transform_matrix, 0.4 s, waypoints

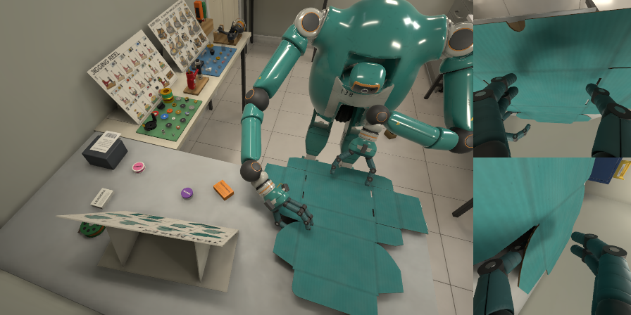R 644 -111 834, 41 80 -44, -13 52 84, 60, tips 0 -39 146, 12 38 146, -12 38 146. L 373 36 813, 55 -11 -83, 13 99 -4, 109, tips 0 63 146, 12 -63 147, -12 -63 147. Base. Camera 1007 -166 1580, -60 -23 -77, -32 95 -4
right matrix: -0.904 -0.133 0.406 0.644 0.283 0.524 0.803 -0.111 -0.319 0.841 -0.437 0.834; gripper: 0.060; thumb: 0.000 -0.039 0.146; index: 0.012 0.038 0.146; middle: -0.012 0.038 0.146
left matrix: -0.824 0.133 0.551 0.373 0.089 0.990 -0.105 0.036 -0.559 -0.037 -0.828 0.813; gripper: 0.109; thumb: 0.000 0.063 0.146; index: 0.012 -0.063 0.147; middle: -0.012 -0.063 0.147
base: 0.000 0.000 0.000

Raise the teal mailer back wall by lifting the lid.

right matrix: -0.904 -0.132 0.406 0.645 0.283 0.525 0.803 -0.112 -0.319 0.841 -0.437 0.834; thumb: 0.000 -0.040 0.146
left matrix: -0.668 -0.043 0.743 0.433 -0.050 0.999 0.014 0.030 -0.743 -0.028 -0.669 0.803; gripper: 0.110; thumb: 0.000 0.064 0.146; index: 0.012 -0.062 0.147; middle: -0.012 -0.062 0.147
